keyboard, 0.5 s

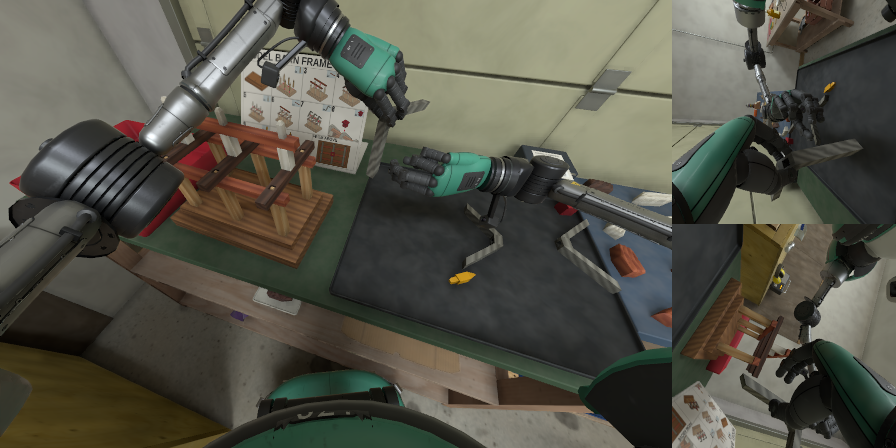R 132 266 359, -69 10 72, -72 -13 -68, 29, tips 15 25 125, 23 69 126, 6 69 126, -10 40 66, -21 39 59. L 93 197 418, 51 79 34, -63 8 77, 15, tips 15 -35 126, 21 -64 127, 4 -64 127, -10 -40 67, -22 -39 59. Base. Camera 447, 1 78 62, 100 -1 0

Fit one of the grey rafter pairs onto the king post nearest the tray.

R> d3 s4 x1 L> a2 r11 s2 k1 q1 x14
